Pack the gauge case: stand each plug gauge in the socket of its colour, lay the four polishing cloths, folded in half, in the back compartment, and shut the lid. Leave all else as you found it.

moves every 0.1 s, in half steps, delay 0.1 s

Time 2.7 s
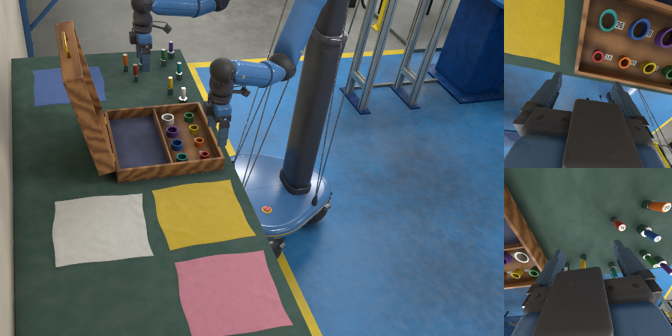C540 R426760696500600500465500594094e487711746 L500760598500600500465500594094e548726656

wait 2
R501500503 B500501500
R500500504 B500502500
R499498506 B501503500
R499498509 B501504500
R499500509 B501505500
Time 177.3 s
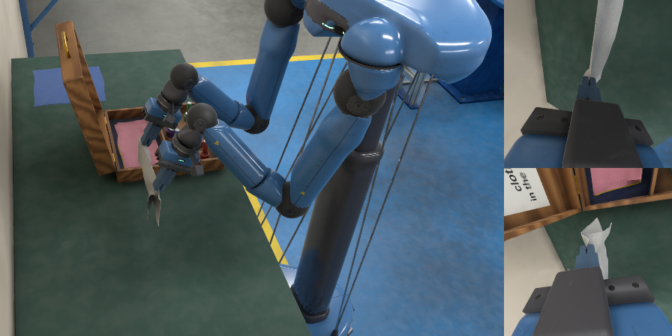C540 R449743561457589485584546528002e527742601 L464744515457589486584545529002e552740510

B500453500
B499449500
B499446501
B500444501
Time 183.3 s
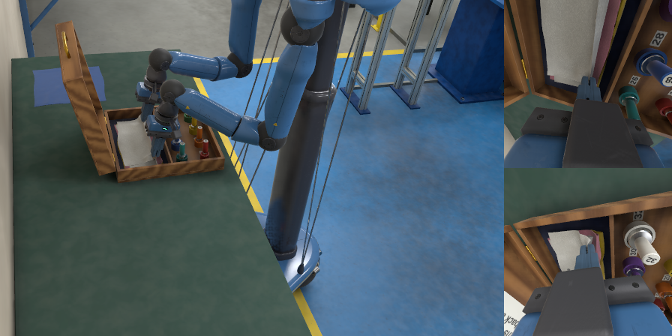C540 R437779636479597493592522532002e514742683 L452779591479597493592522532002e541742581

R507504503501500498500 L506504500
L502502501
hold
hold
R501500503 L503500499
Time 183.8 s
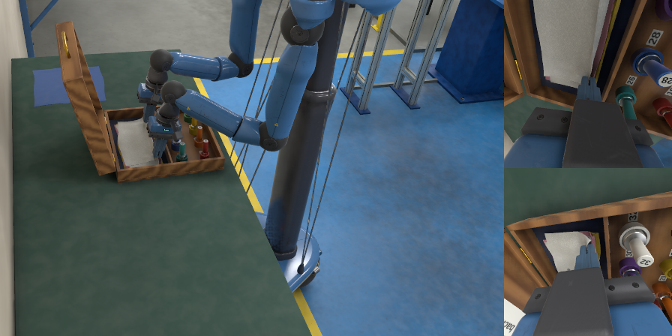C540 R438780637480598494593521532002e514742684 L453780591480598494593521532002e541742581

R503500503499500502500 L504500500497500501500
R503502503 L507500499
R505502504499500502500 L507500499499500502500
R503500503
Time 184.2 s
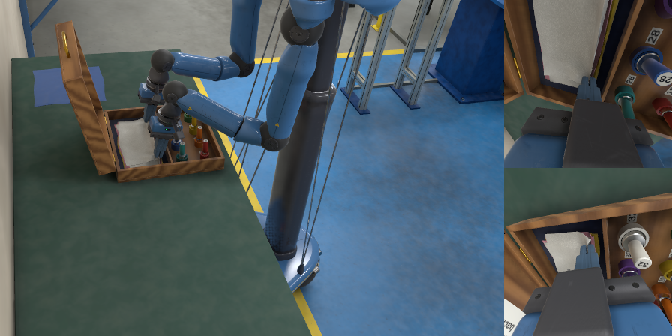C540 R439781637479598493592522532002e515742684 L454780591479598493592522531002e543742581

hold
hold
hold
R499500502500500500520 L500500500500500500520
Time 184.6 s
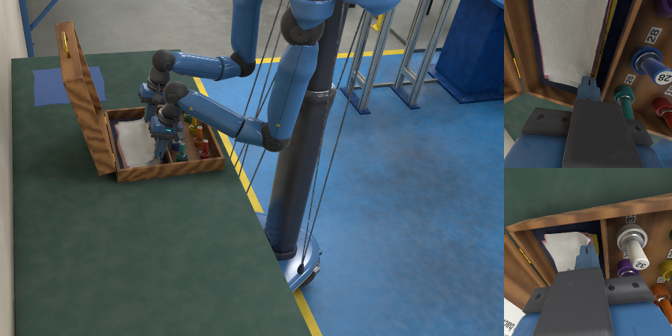C540 R439781637479597493592522532002e516742685 L455781591479597493592522531002e543742581

hold
hold
R500498500
hold
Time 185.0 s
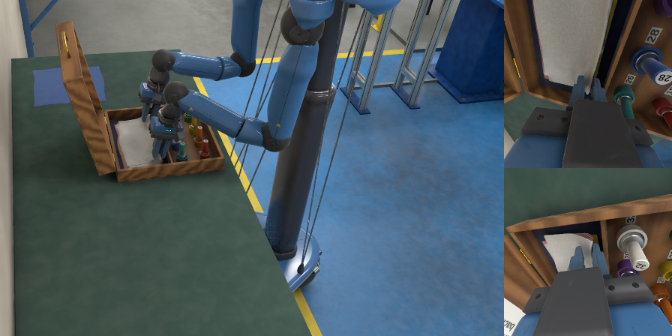C540 R439781638479597493592522532022e516742685 L455781591479597493592522531022e543742581

L500500500
hold
hold
R502490501 L502490501
R502480501 L502480501
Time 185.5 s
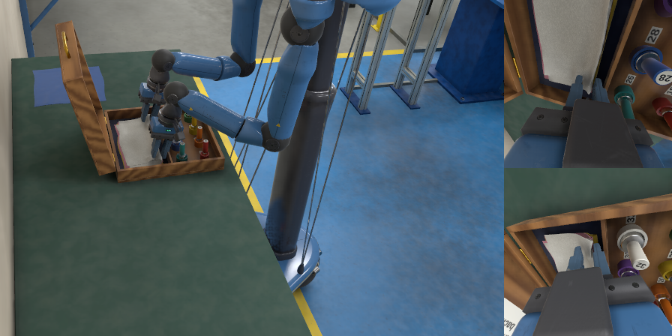C540 R439780637479597493592522532022e516742685 L455781591479597493592522531022e543742581

R502472501 L502472501
R502468501 L502468501
R502466501499500502500 L502464501499500502500
R502464501499500504508 L502462501498500506508
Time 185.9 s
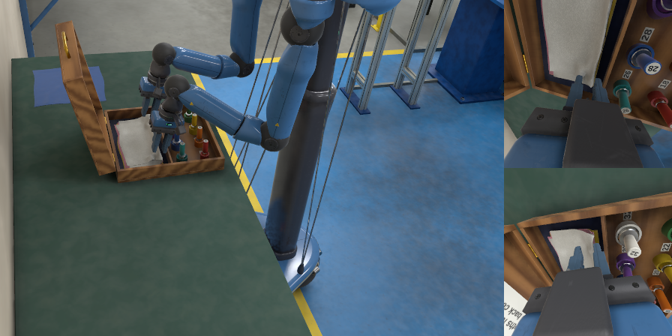C540 R439774638478597493592523532022e515742684 L455774591478597493592523531022e542742581

R502462501498500506500 L502462501498500506500
R503462499498500506518 L501464503499500504518
R503466499499500504500 L501466503499500504500
R503468499500500504521 L501468503499500504527
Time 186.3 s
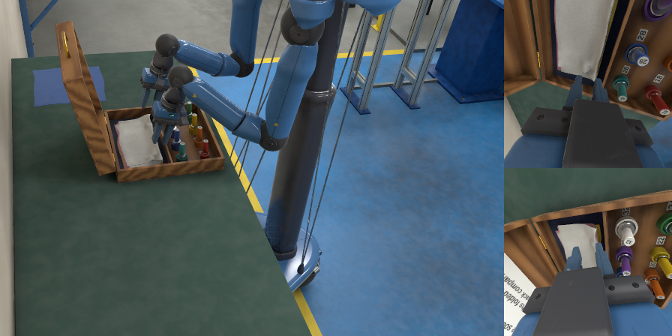C540 R440766638475596491591527531036e515742684 L455766592475596492591527531031e542742581

R503472499500500504500 L501472503499500504500
R503478499 L501478503
R503488499 L501486503499500502500
hold
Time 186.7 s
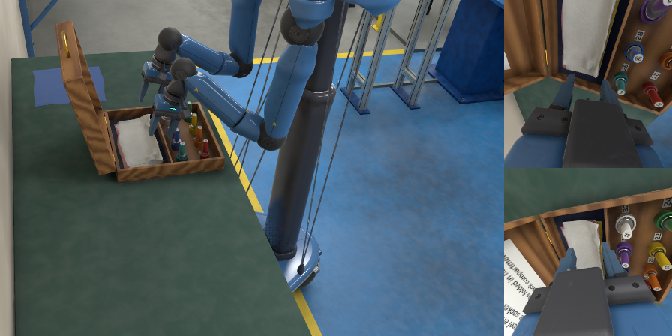C540 R440760637472596491590529531050e514742683 L456760592472596491591529531050e540742582

hold
hold
B500498500
B500493500
B500486500
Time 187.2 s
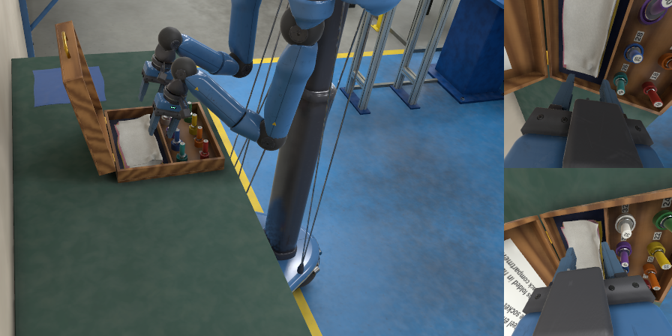C540 R440760638473596491591529531050e514742683 L456760592472596491590529531050e540742582

R499500504 B501479500
B501472500
B501466500
B501460500
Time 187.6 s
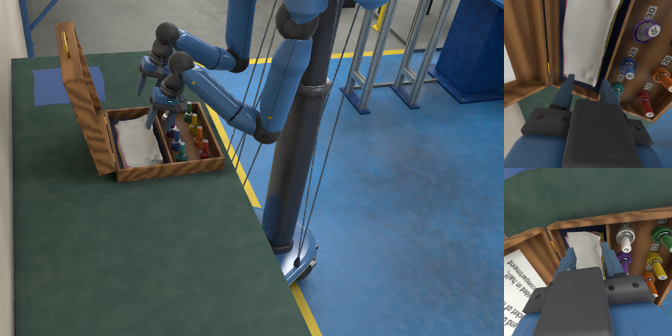C540 R437760647473596491591529531050e510742691 L452760602472596491590529531050e537742590

B502455501
B502451501
B501448500
B501445500
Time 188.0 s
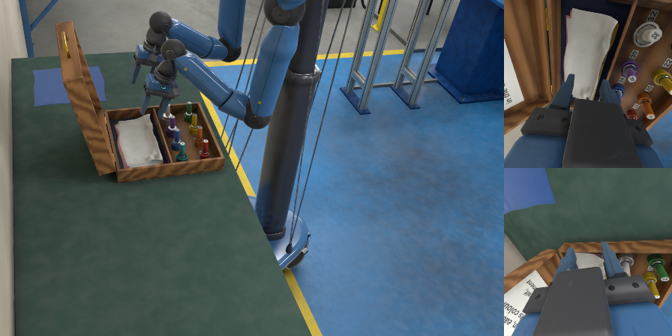C540 R428760666473596491590529531050e503742709 L444760621472596491590529531050e530742608

B502442500
B502441501
B502442501
B502442500
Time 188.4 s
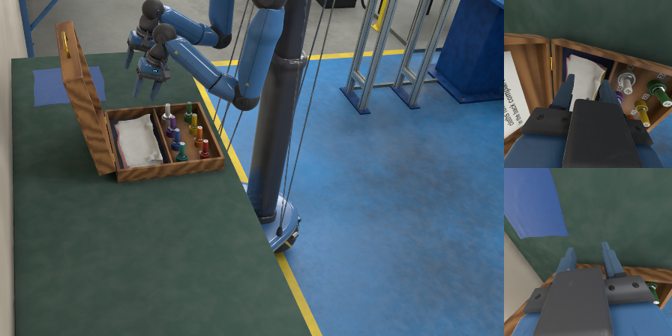C540 R419760690473596491590529531050e493742733 L434760645472596491590530531050e520742631

B502444500
L501500498 B502446500
B501450500
B501454500
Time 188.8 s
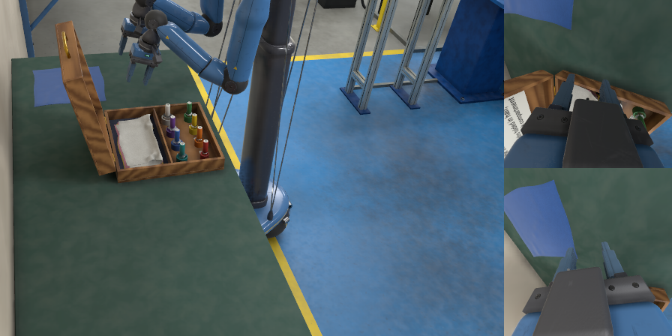C540 R409760713473596491590529531050e483742756 L424760668472596490590529531050e510742655

B501458501
R501498496 B502463501
B501470500
B501477500
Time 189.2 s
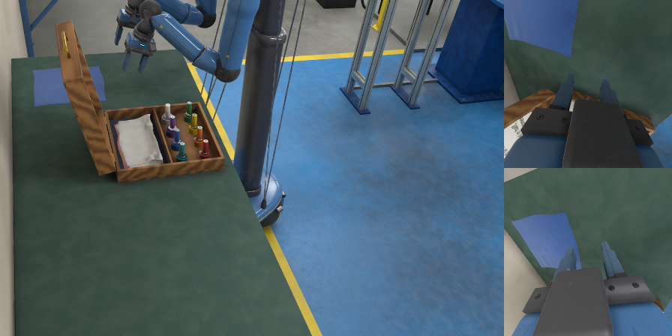C540 R402760729473596491590529532050e476742773 L417760684472596490590530531050e503742672

B500483500
R503498497499500502500 B500490500
hold
hold
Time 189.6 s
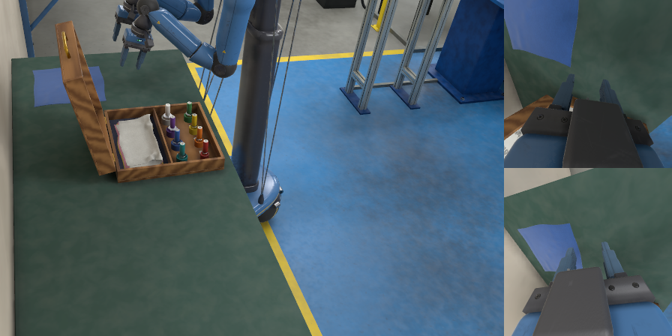C540 R399760735472596490590529531050e473742781 L415760690472596490590529531050e500742680

hold
hold
hold
R499500502
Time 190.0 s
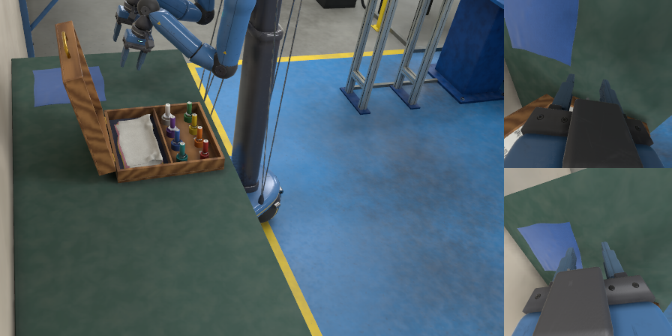C540 R400760734472596490590530532050e473742781 L415760689472596491590529531050e500742679

hold
hold
hold
R487504495501502498500 L487504495501500498500
